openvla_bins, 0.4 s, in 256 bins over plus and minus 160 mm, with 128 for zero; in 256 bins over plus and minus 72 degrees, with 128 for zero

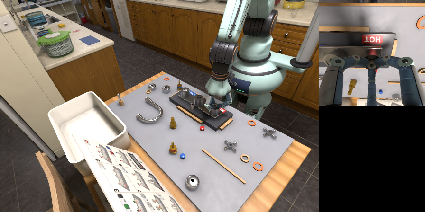R 241 3 755, 8 75 66, 17 64 -75, 15, tips 0 -16 132, 14 7 132, -13 7 132. Base. Camera 1472, -12 -74 -66

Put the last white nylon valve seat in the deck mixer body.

128 128 128 128 128 128 27 128 126 129 130 130 129 125 130 129 128 128 128
